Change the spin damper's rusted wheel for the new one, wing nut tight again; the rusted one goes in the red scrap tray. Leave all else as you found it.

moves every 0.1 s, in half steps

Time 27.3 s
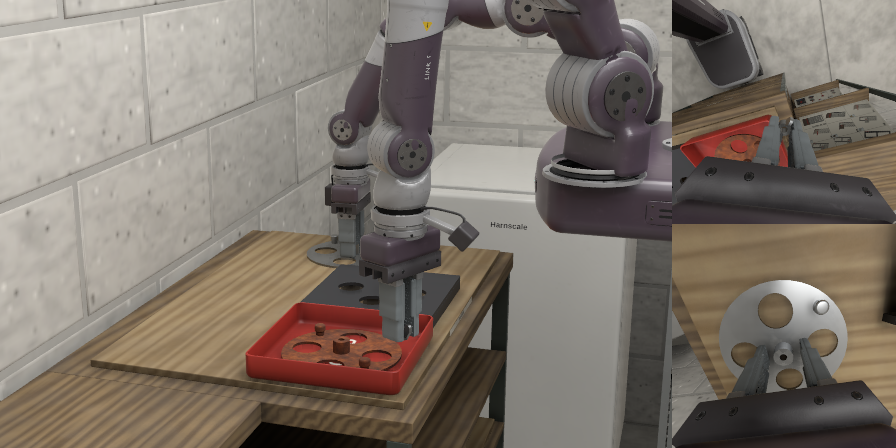C516 R505643712500600500471500404044e543529696 L518618551500600499428500430016e535493557

hold
R503498500500500500460
R501498501500500500460
R501500501500500500474
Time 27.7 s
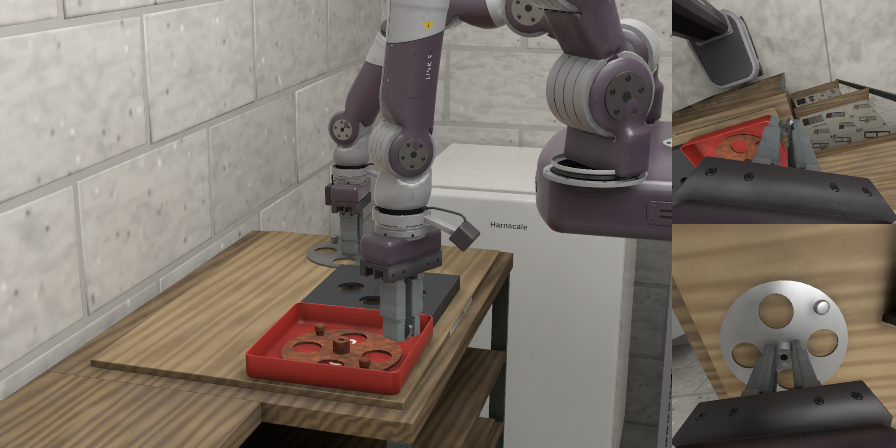C516 R505643712500600500471500404023e543528696 L518618551500600499428500430016e535493557

hold
R501488501
R501470501
R500456500
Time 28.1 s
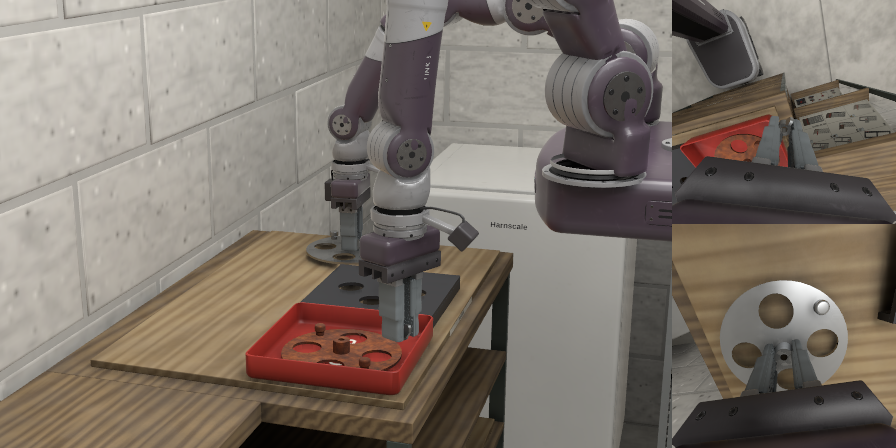C516 R504639712500600500471500404024e544527696 L518618551500600499428500430016e535493557

R501450499
R504460499
R503478500
hold
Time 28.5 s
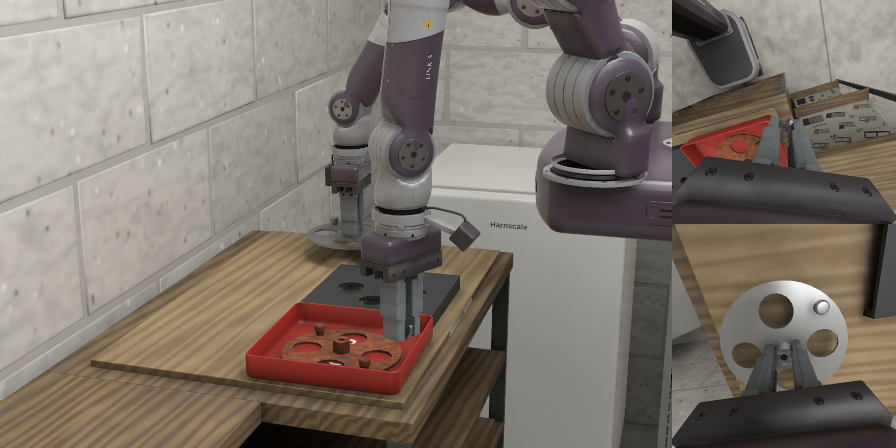C516 R505633712500600500471500404024e545521695 L518618551500600499428500430016e535493557

hold
hold
R507486475
R512476448
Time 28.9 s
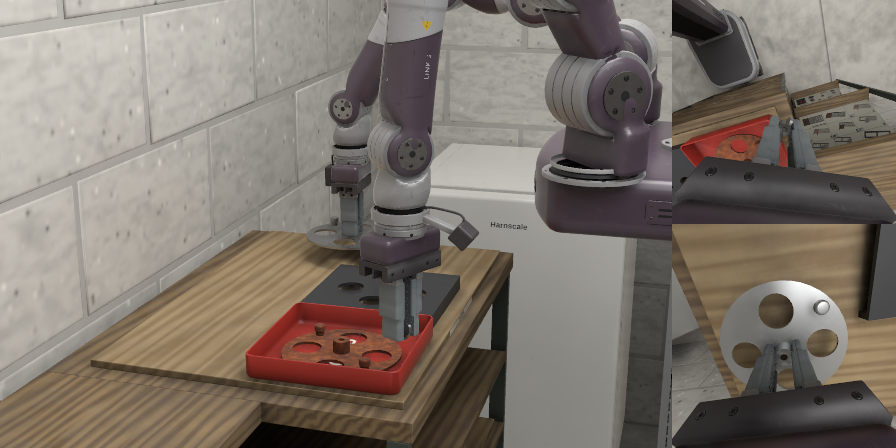C516 R505633709500600500471500404024e545520694 L518618551500600499428500430016e535493557

R516468426500502500500
R518464410500502500500
R518464402
R519466400
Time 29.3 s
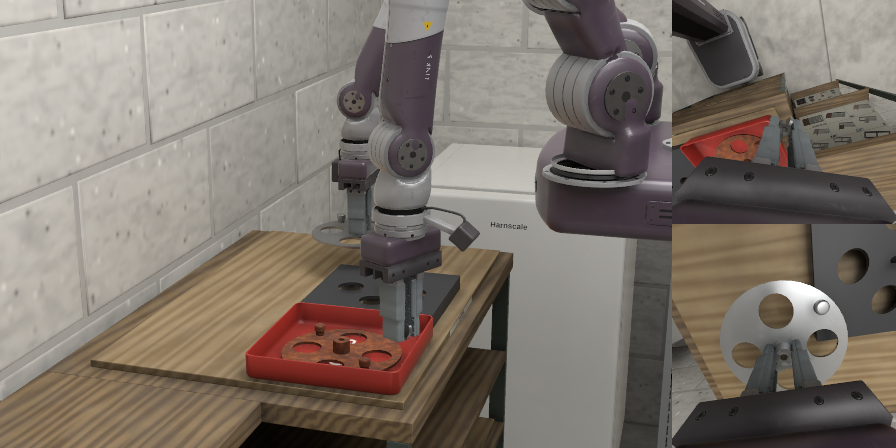C516 R508626689500600500470500405024e546511683 L518618551500600499428500430016e535493557

R521474399499502499500
R520484397
R520492397
R520494397500502500500
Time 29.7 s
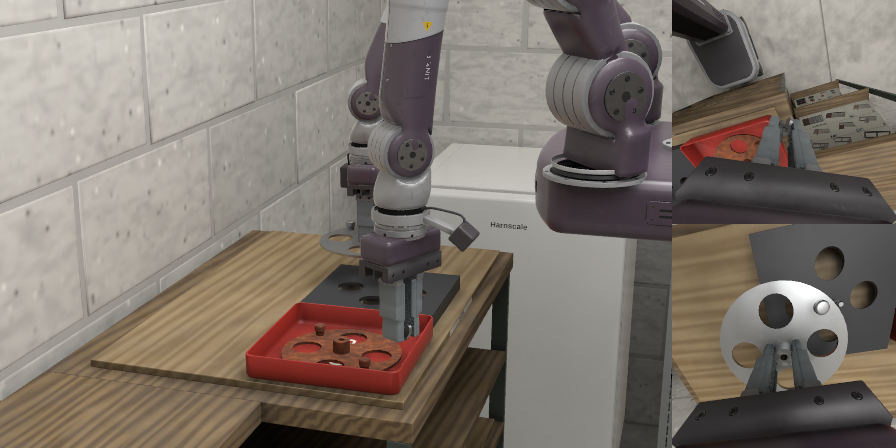C516 R512624667500600500469500405024e548506669 L518618551500600499428500430016e535493557

R520496397
R519498403
R516504426
R512508451
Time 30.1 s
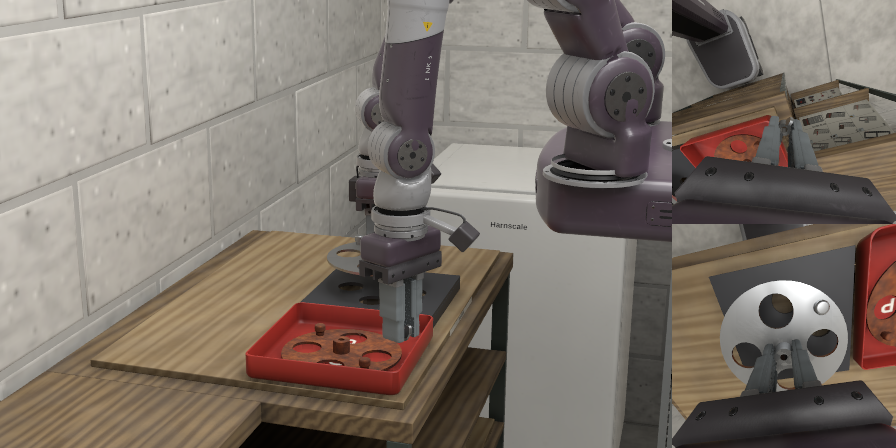C516 R515625649500600500469501405024e549506656 L518618551500600500428500430016e535493557

R507504478
R502498493
hold
hold
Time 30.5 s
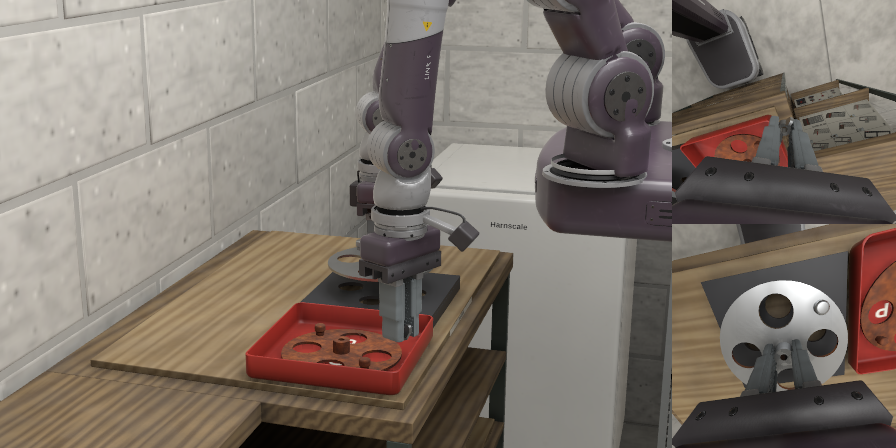C516 R515626647500600500469500405024e549507654 L518618551500600499428500430016e535493557

R503498500
R504502499
R504506502
R503508503
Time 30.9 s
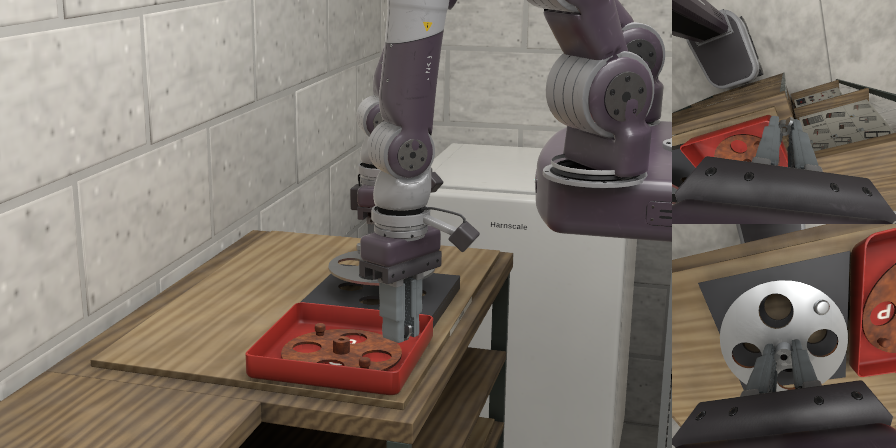C516 R516628647500600500469500405024e548508653 L518618551500600500428500430016e535493557

hold
hold
R503494500
hold
R503496500
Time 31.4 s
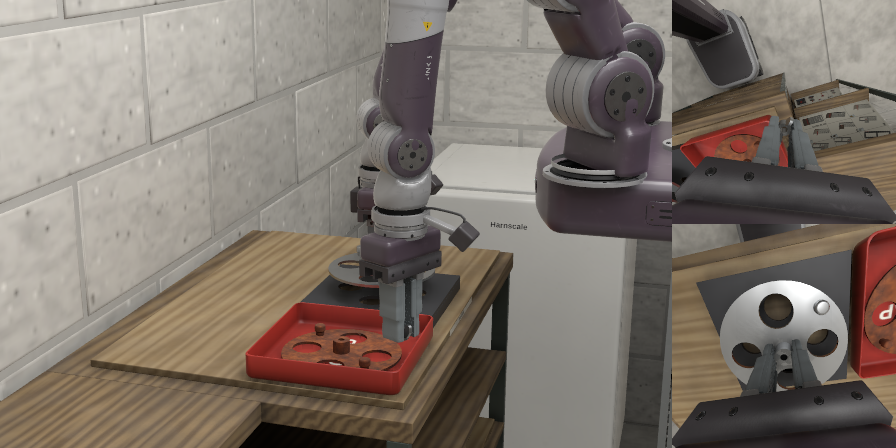C516 R516628647500600500469500405024e548508653 L518618551500600500428500430016e535493557

R503504500
R501514501
R501514501
R503510500
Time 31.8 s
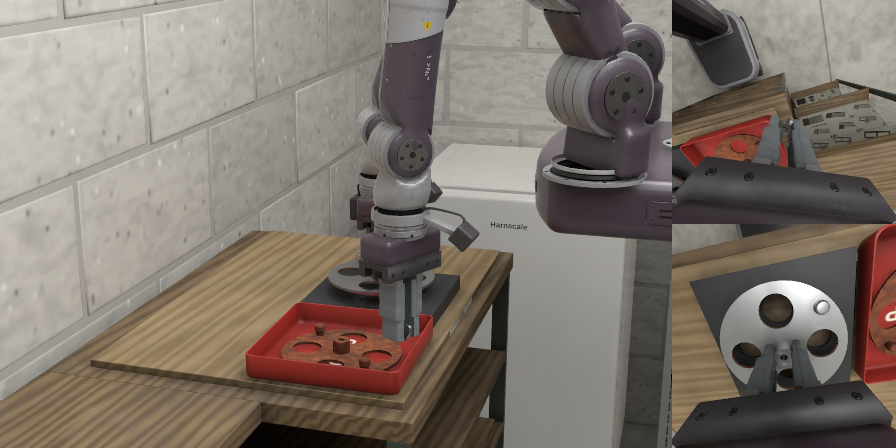C516 R516632647500600500469500405024e547511653 L518618551500600500428500430016e535493557

R503502500
hold
hold
R501514501 L502498526
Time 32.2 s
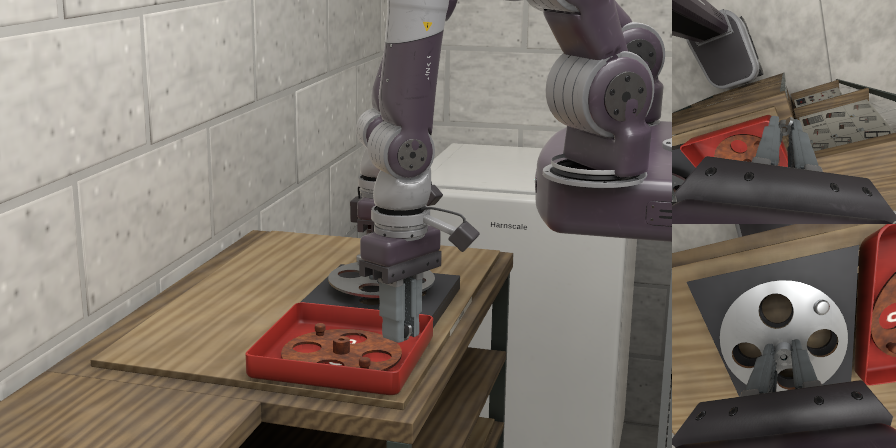C516 R516632647500600500469500405024e546512653 L518618551500600500428500430016e535493557

R501532501500502500526 L502500552
R501524501 L501500578
R501500501499500501500 L499500596
R504474502 L500502603
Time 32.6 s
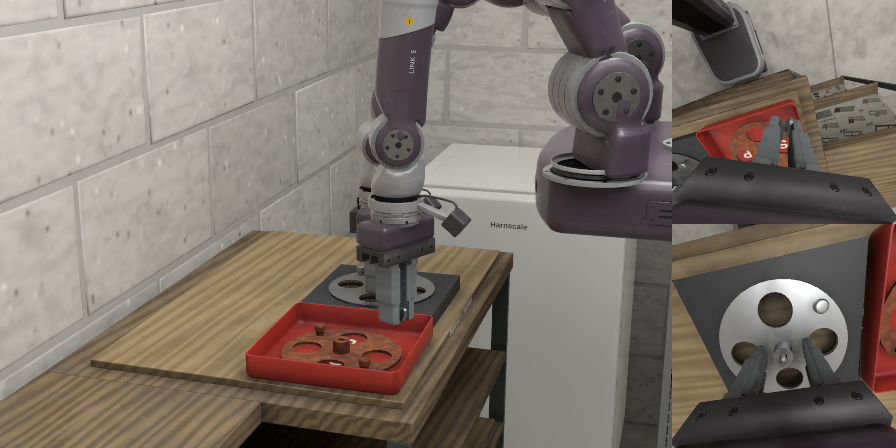C516 R515636647500600500468500405050e545515653 L518619569500600499428499430016e533493569

R507448505 L504502605
R512430519 L502502605
R520426539 L502502605
R527446565 L500502606
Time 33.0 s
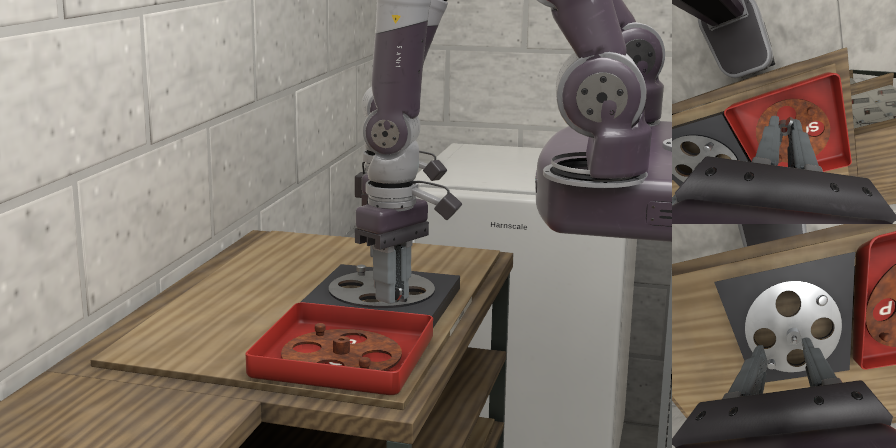C516 R518622652499600499468499405050e550504656 L517619591500600499428499430016e533494586

R535470588 L503502606
R539484598 L500502606
R540486599 L500502606
R540486599 L499502605
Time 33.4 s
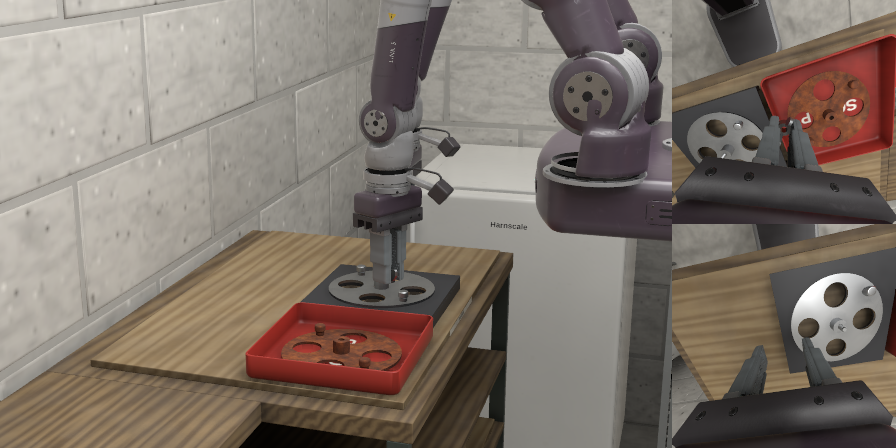C516 R525618673499600499468499405050e555497669 L517620613500600499428499430016e535496602

R539486598 L500502603
R539486595 L500502603
R538486591 L499500605
R532488576 L499502602
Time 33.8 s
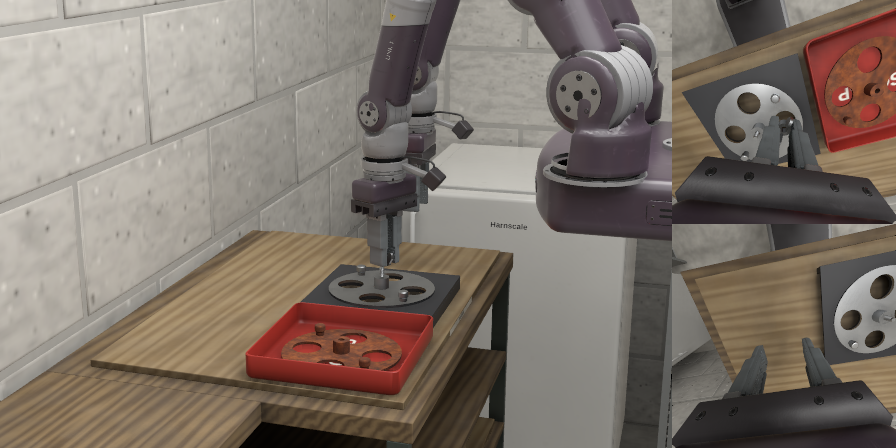C516 R533615693499600499468499405050e561494683 L517621636500600499428499430016e538500615

R523492555 L499506596
R513494529 L500518568
L501528537
R501498499 L499522514
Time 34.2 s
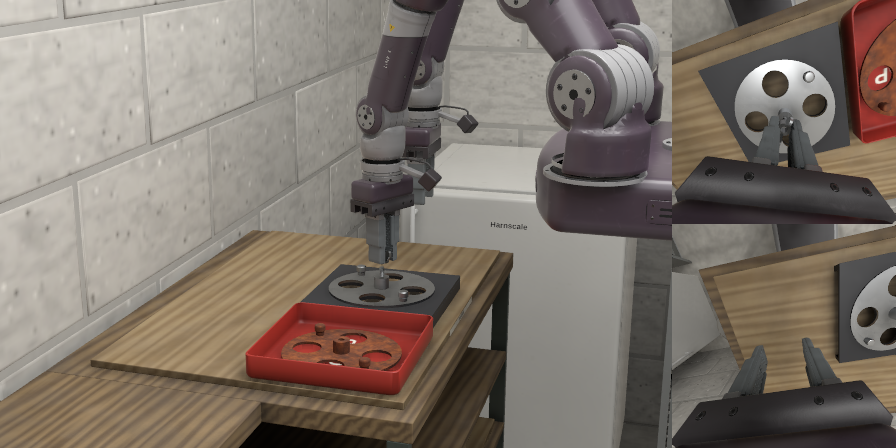C516 R535614699500600500468500405050e563493687 L517625648500600500428500430016e539506623

hold
hold
hold
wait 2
R500498497 L500498497
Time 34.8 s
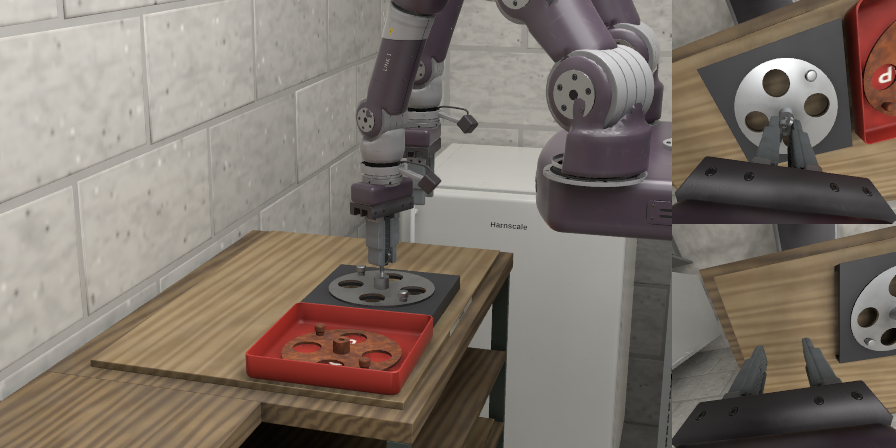C516 R535614699500600500468500405050e563494687 L517626649500600500428500430016e539507624

hold
R500498497
hold
hold
L500502497
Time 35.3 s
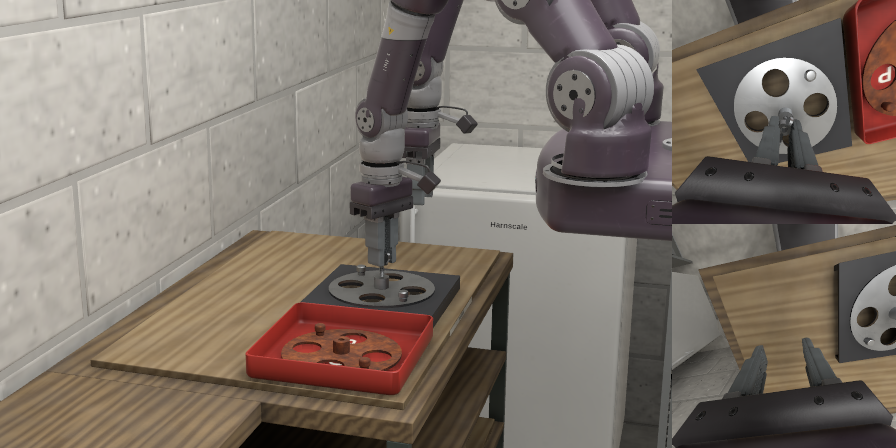C516 R535614699500600500468500405050e563494687 L517626648500600500428500430016e539507624

L500506497
L501508499
L503506497
L503504497
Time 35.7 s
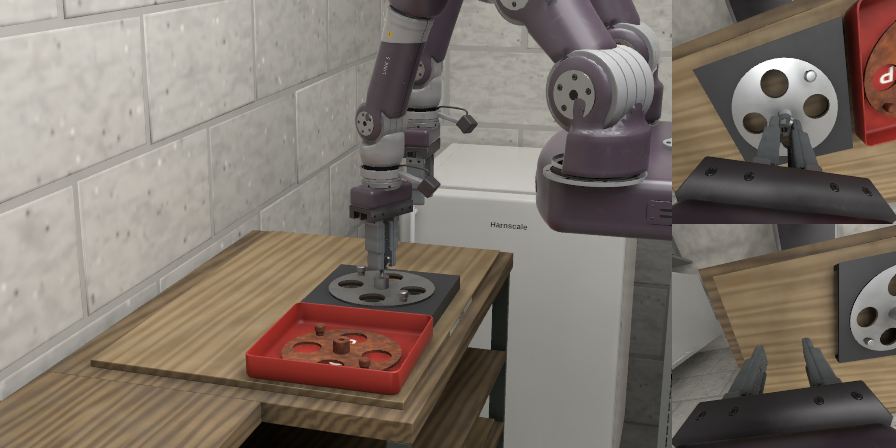C516 R535614699500600500468500405050e563494687 L517627648500600500428500430016e538508624

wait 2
L501498499
hold
L501502499
L501508499
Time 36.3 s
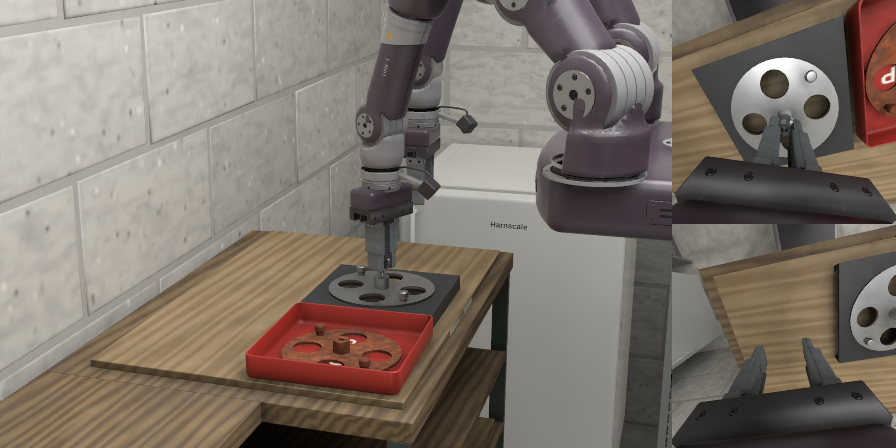C516 R535614699500600500468500405050e563494687 L517628648500600500428500430016e538509624

L501508499
L501506499500500500536
hold
hold
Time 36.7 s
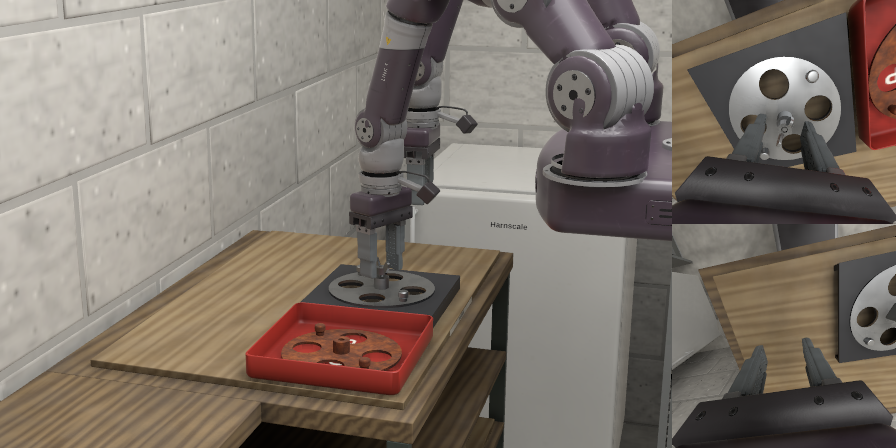C516 R535614699500600500468500405050e563494687 L517630648500600500428500430052e538510625

hold
L504496499
L510488505
L514480512
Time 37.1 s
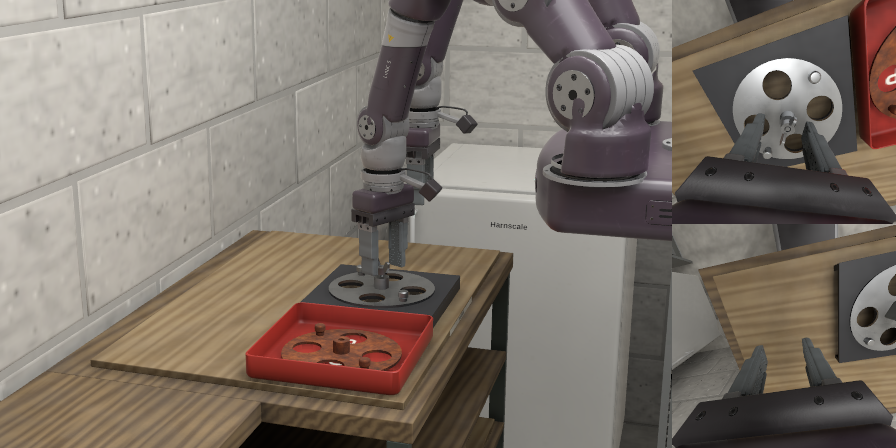C516 R535614699500600500468500405050e563494687 L518628649500600500428500430052e538509625

L502484520
L488492528
L492498535
L506500538
